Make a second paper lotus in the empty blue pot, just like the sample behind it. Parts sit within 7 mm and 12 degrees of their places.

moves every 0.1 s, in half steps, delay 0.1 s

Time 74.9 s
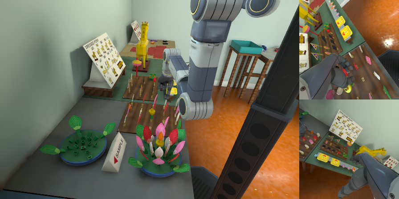C532 R598550529500600500405500532096t515488623i521606624m504606625r487607622l472604602e560481492 L538615450503596471519471406019t515470624i524436626m506437625r490459566l479461560e543576364

L559500514528434506500
L546502493526434511500
L533504473524434515500
L521504450522434516500
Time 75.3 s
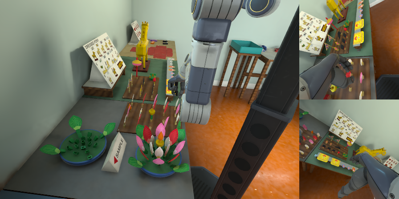C532 R598550529500600500405500532096t515488623i521606624m504606625r487607622l472604602e560481492 L549616450503600493563492423019t515470624i524436626m506437625r490459566l479461560e540575359

L511506431518434517500
L503510412516436521500e477496487
L497514397514438522500
L494516390511442521500
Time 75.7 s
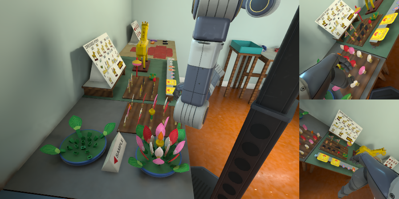C532 R598550529500600500405500532096t515488623i521606624m504606625r487607622l472604602e560481492 L550618436491600504589510456019t515470624i524436626m506437625r490459566l479461560e536574355

L491520394506450520500
L491530419502462512500
L492542446499476507500
L489552472497488499500
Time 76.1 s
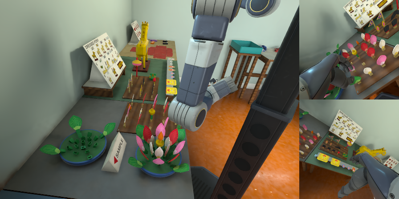C532 R598550529500600500405500532096t515488623i521606624m504606625r487607622l472604602e559481492 L548624415477597504597523489019t515470624i524436626m506437625r490459566l479461560e534573353

L488556490497496495500
L487552498499498494500
L490544498
L495530498
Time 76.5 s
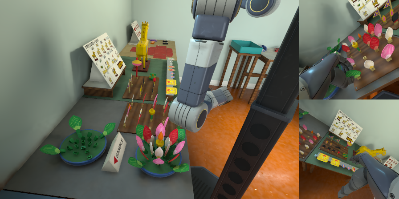C532 R597550529500600500405500532096t515488623i521606624m504606625r487607622l472604602e559481492 L545635414480598503597520491019t515470624i524436626m506437625r490459566l479461560e534573351

L497516499499500498500
hold
hold
hold
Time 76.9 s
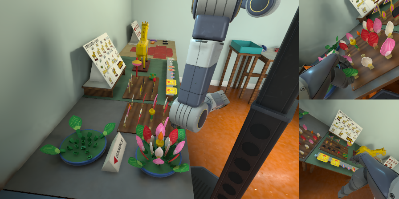C532 R598550529500600500405500532096t515488623i521606624m504606625r487607622l472604602e559481492 L545638414481598502598519491019t515470624i524436626m506437625r490459566l479461560e535573351

Lt500495500i500506500m500505500
hold
L502500499t500495500i500507499m500505500
Lt500496500i500507499m500505500
Lt500496500m500505500
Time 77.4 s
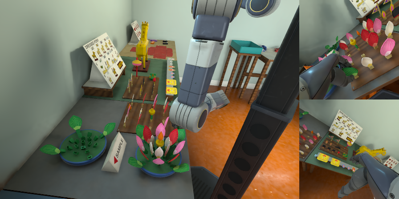C532 R597550529500600500405500532096t515488623i521606624m504606625r487607622l472604602e559481492 L545638414481598502598519491007t515465624i524443625m506442625r490459566l479461560e535573352

Lt500501500i499500500m500505500
Lt501497499i499501500m500501500
Lt501495498m500500499r500500498l500500499
Lt501494498i500503499m500500499r500500497l500500498
